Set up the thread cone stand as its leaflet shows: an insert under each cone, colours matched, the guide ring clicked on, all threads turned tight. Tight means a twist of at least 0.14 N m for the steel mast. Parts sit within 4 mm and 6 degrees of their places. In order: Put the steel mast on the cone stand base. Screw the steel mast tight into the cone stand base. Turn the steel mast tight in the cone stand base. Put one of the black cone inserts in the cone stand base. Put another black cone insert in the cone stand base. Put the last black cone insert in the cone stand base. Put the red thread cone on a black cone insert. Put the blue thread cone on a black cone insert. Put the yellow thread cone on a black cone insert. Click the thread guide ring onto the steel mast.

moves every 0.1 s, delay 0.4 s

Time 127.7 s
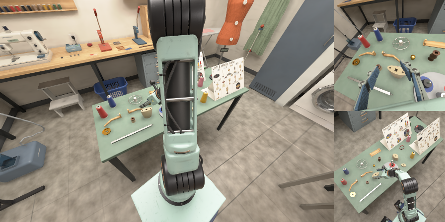C547 R458628392439570536551501586074e501507316

R447493502501494502500
R448494502502494502500
R447495501501494503500
R447497502501495502500
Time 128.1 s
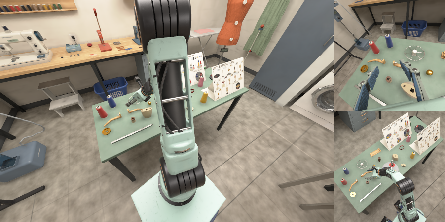C547 R435625393433568530542501591074e495509317

R447500502501495502500
R449503502501495501500
R452509502501495501500
R456515501500495501500
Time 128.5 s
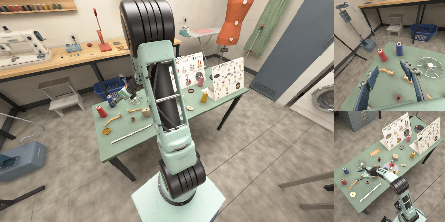C547 R411622393429566525533501594074e488513321

R470521502500496500500e486522517
R484523502501497500500e492519517
R494518503
R497513502
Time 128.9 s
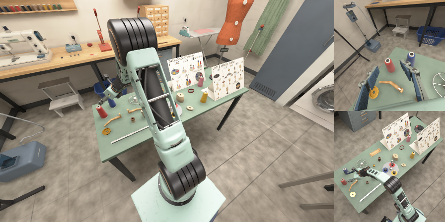C547 R389624394426565519526500597074e478520326

R499507501
hold
hold
R500500500
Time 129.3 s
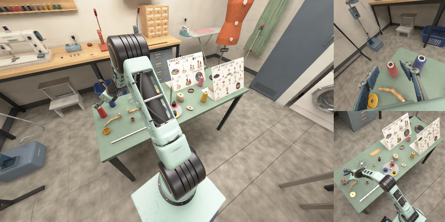C547 R379633394425565516521500598074e473528332

hold
hold
hold
R498504501
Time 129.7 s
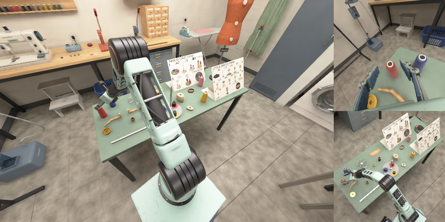C547 R379634394425564516521500598074e472529333

R496509501
R493517502
R492524502
R490528503
R490529502
R492525502
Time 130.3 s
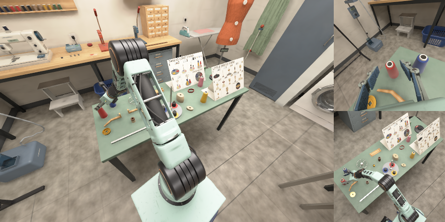C547 R378637395425564516521500598074e472531334

R494520501
R496513501
R497507500
R499503500
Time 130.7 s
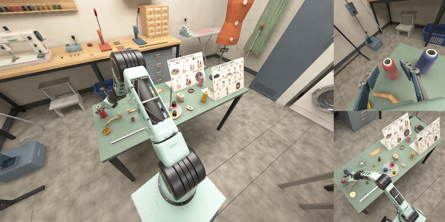C547 R373649395425565516521500598074e468540339

R500501500
hold
hold
hold
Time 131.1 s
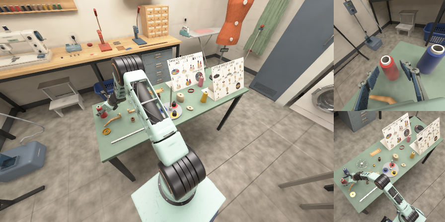C547 R372654396425564516521500598074e466545342

R500500500500500500460
R500500500500500500460
R500500500500500500460
R500500500500500500460
R500500500500500500460
R500500500500500500490
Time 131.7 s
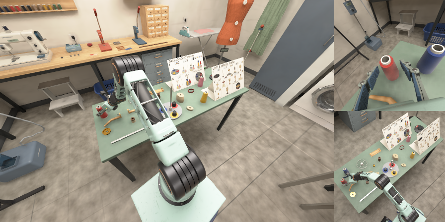C547 R372654396425564516521500598072e466545342

R500500500500500500490
R500500500500500500490
hold
hold
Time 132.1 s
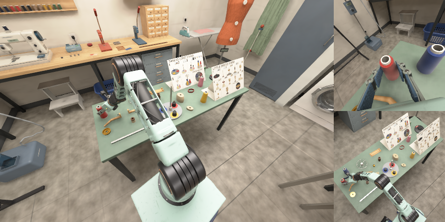C547 R372654396425564516521500598046e466545342

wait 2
R500494500
R500486500
R500474500
R502465502
R511460508500499501500
R522458514500498501500
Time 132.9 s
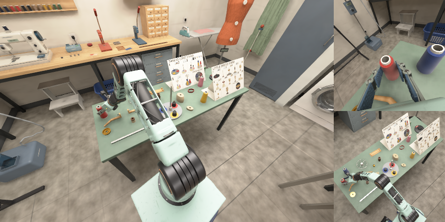C547 R372654396425564516521500598045e466544341

R531461519500498501500
R535463521500498501500
R539468521500498501500
R542471521
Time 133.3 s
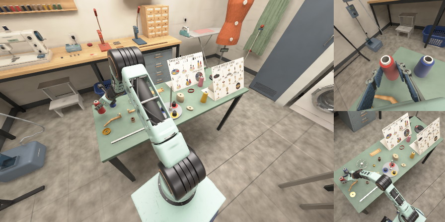C547 R374640397425564516521500598045e469535337

R545475519
R548478519
R549482517
R551485517500500501500
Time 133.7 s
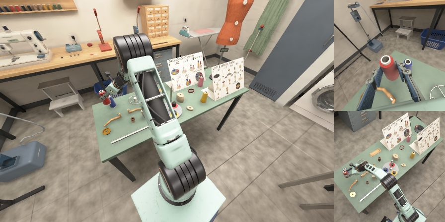C547 R389624406424563514518500598045e477527334

R551488515500501501500
R553489515500502501500
R552491514499502500500
R553492514500502500500
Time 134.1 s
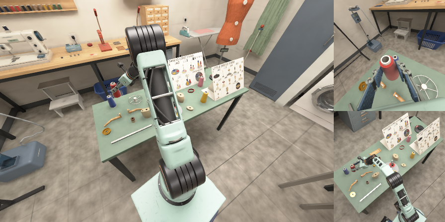C547 R410614414424563514518500598045e486523334

R552493513500503500500
R554494513500503500500
R554496512500503500500
R554498512500503501500
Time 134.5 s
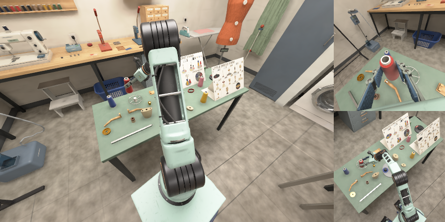C547 R433609421423562516520500598045e495521334

R554498511500503501500
R555498510500503500500
R555500509500503500500
R554501508500503500500
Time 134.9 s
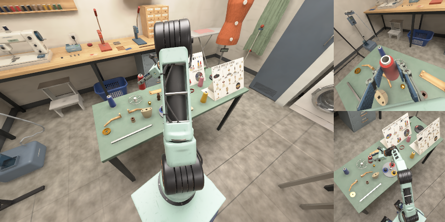C547 R456606426424562519524500597045e503521336

R554505507500504500500
R554508505500504499500
R552515499500504499500
R548522493500503499500
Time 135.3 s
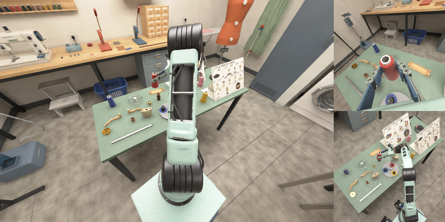C547 R480606431424562522529500596045e513524339

R533531485499503499500
R520538480499502498500
R508538485
R503533492499501499500
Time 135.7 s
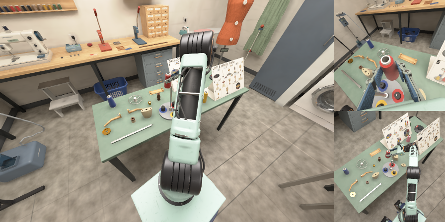C547 R504610433426562526534500594045e522529342

R500525498
R499515499
R500507500
hold
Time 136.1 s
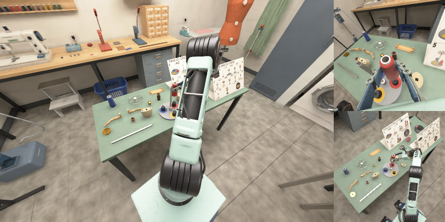C547 R515627426428564528537500593045e527533344

R500500500
hold
hold
R501500499
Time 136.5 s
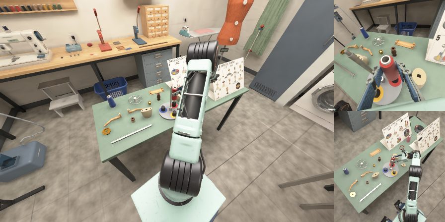C547 R514633426429564528538501593045e528535346

R501500498500500499500
R501502498
R500504499
R500509500
R500513501
R500517501
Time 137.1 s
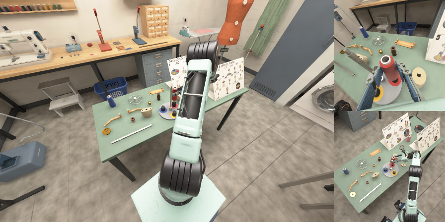C547 R515633425429565529538500593045e528535345

R500521500
R500525499
R501525500
R501521500
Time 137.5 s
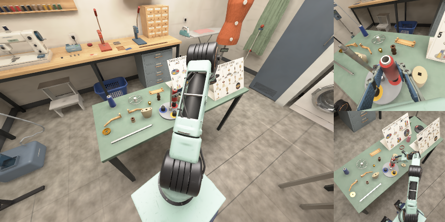C547 R515637425429565528537500593045e528537347

R501515500e506509503
R500508500
hold
hold
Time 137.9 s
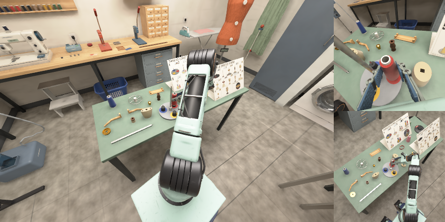C547 R515647425429565528537500593045e530543350

R500501500500500500512
hold
hold
hold
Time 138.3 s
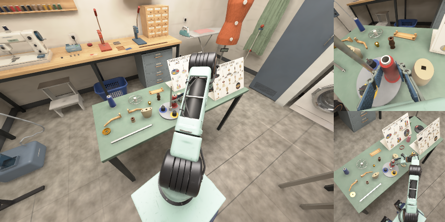C547 R515651425429565529538500593045e531545351

hold
hold
R503495499
R507489497
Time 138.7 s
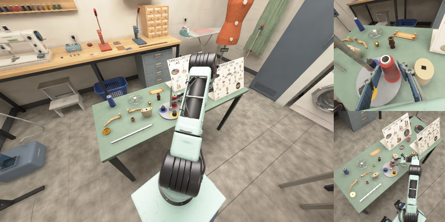C547 R515651425429565529538500593058e531545351

R512480495
R516472493500500500516
R519463489
R516458486499499500500
R505455483499497499500
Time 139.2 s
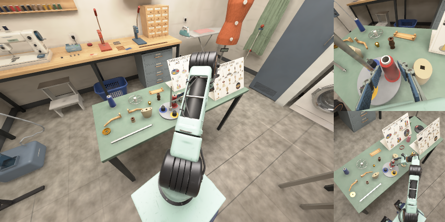C547 R516649425429565529538500593058e532544350

R490457481499495498500
R473461484499496498500
R462468488499497498500
R454477493
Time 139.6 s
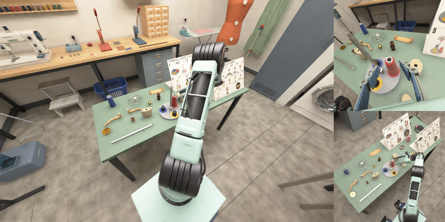C547 R524631419430565528537500593074e531531341

R451484497
R448488501499500500500
R447490502
R448493503500501500500
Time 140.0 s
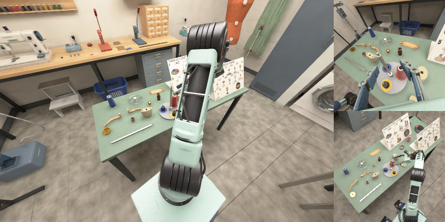C547 R514616413431568525533499594074e524521334

R449495504500502500500
R449496505
R448498505500501500500
R448499506501502500500
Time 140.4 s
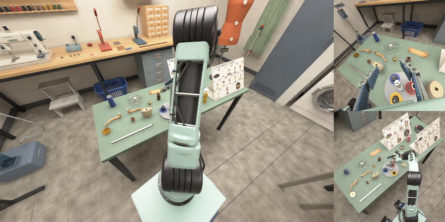C547 R492611413431568524533500594074e514514328

R447499506
R447500505501502501500
R448502506
R449504506
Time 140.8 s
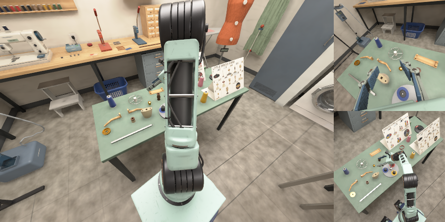C547 R466609415432568526535500594074e504512324

R448506506501502501500
R447508506
R448509506
R450512505
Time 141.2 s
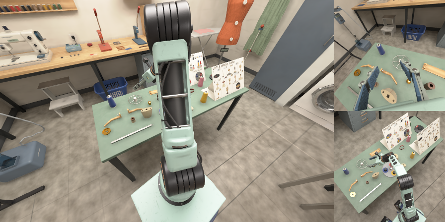C547 R445609417432568527537500593074e498513325

R449515505501500502500
R451518505
R453521505501500502500
R454523505
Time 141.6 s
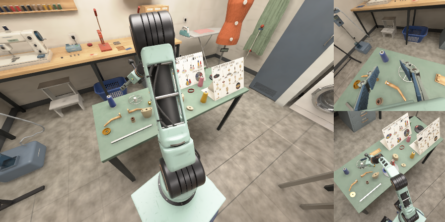C547 R420613420432567529539500592074e486519329

R460525505502500501500
R472526504
R486524504501500501500
R494518503
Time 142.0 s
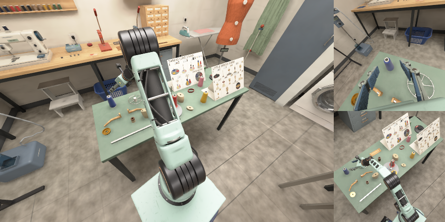C547 R401620421430566529538500592074e479526334

R497513502
R498507501
hold
hold
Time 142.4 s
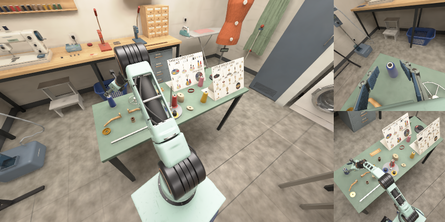C547 R388631423429565529538500593074e472536339

hold
hold
R499504501
R497509501
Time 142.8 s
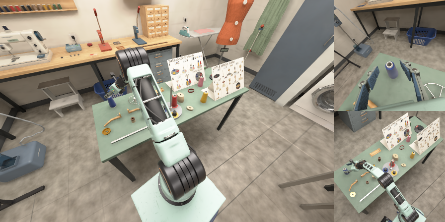C547 R386635423429564529538499593074e472539341

R494517502499500500500
R492523503
R491528503
R491528503
R492525503
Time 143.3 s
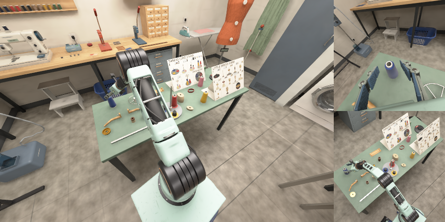C547 R385638424429564529538500593074e470542342

R494520503
R496512502
R498507501
R499503500
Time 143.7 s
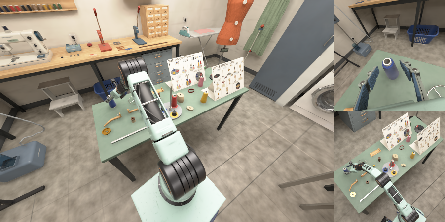C547 R381650425429565529538500593074e468551346

hold
hold
R500500500
hold
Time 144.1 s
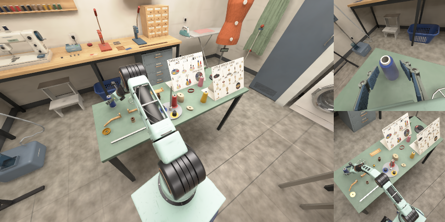C547 R380654426429564529538500593074e467554347

hold
R500500500500500500460
R500500500500500500460
R500500500500500500460
R500500500500500500460
R500500500500500500460
R500500500500500500490
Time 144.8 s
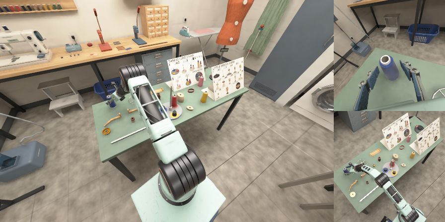C547 R380654426429564529538500593074e467554348

R500500500500500500490
R500500500500500500490
hold
hold
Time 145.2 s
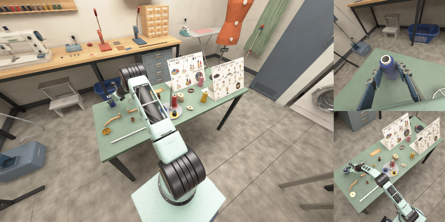C547 R380654426429564529538500593046e467554348

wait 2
R500494500
R500486500
R500475500500501500500
R503468500500503500500
R514464497500507500500
R528466495500510500500e520460485
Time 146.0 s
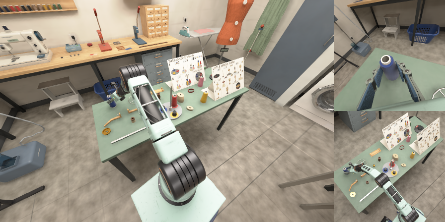C547 R380654426429564529538500592046e467554347

R539469493500511500500
R545473492500510500500
R548477491500511501500
R550480491500512501500
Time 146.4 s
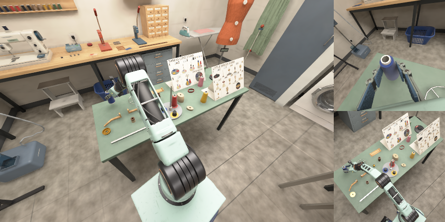C547 R383641425431564533543500590046e469543342

R552483493500513500500
R551485493500513500500
R553488494500515500500
R553490494500516500500
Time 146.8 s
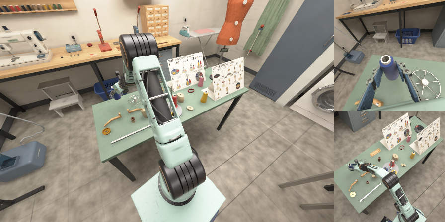C547 R401628422437563545558500582046e480526335

R555492495500517500500
R556493495500518499500
R555495496500518499500
R556497495501518500500
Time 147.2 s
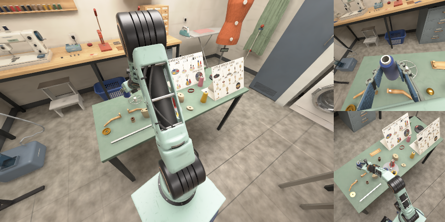C547 R424621420447562557573500568046e485515323

R556499495501518500500
R555500495500519499500
R556503493499519499500
R553506492499518499500e489500493
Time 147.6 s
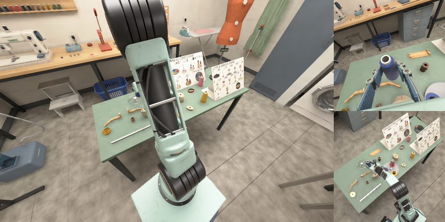C547 R448618417463562569588500547046e486509312

R550512490498517499500e481505497
R542518490498516499500e475510502
R526522494499512499500e472515509
R511524498499508499500e472518513
